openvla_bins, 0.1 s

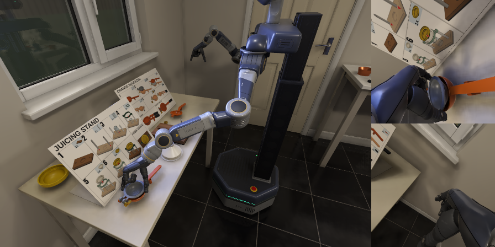R 97 -504 1446, 3 82 57, -93 -19 33, 72, tips 15 -12 123, 15 106 124, 6 44 75, -10 40 66, -22 39 60. L -205 258 727, -4 100 1, 99 4 -11, 55, tips 15 2 125, 15 -93 126, 6 -44 67, -9 -41 61, -21 -40 55. Base. Camera 671, -3 -82 -57

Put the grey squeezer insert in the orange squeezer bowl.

128 128 128 128 128 128 190 128 128 128 128 128 128 128 128 128 128 128 128 128 128 128 128 130 129 128 128 128 107 128 128 128 128 128 128 128 128 128 128 128 128 128 128 128 128 128 128
